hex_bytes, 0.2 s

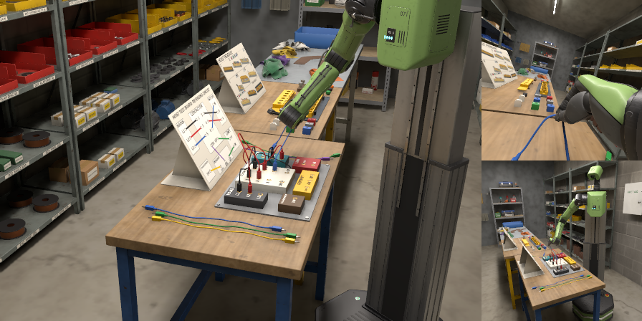R 223 742 2122, -4 77 64, 52 -53 67, 0, tips 15 39 126, 17 48 125, 6 45 63, -11 43 56. Base. Camera 1676, 0 40 92, 100 -1 0

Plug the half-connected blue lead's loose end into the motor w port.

7FB8128187E5800809FFF7FB80E7FD800800800800800800800800800800800800
